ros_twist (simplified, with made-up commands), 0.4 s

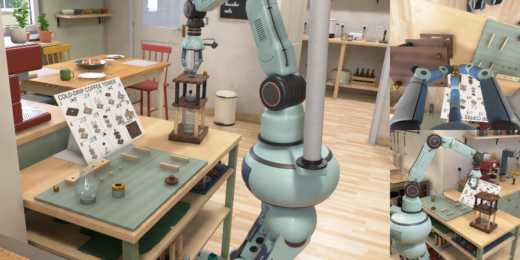R 303 -374 340, 0 1 -100, 66 75 1, 11, tips 0 -14 145, 13 7 146, -10 6 145. Base. Camera 262 1290 657, 1 -94 -33, -100 -3 4

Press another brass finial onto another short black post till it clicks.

twist: {linear: {x: -0.058, y: -0.073, z: -0.023}, angular: {x: -0.01, y: 0.00, z: -0.16}}
gripper: {position: 0.019}
thumb: {thumb_x: 0.000, thumb_y: 0.000, thumb_z: 0.000}
index: {index_x: 0.000, index_y: 0.000, index_z: 0.000}
middle: {middle_x: 0.000, middle_y: 0.000, middle_z: 0.000}
cmd_vel: {linear: {x: 0.000, y: 0.000}, angular: {z: 0.000}}
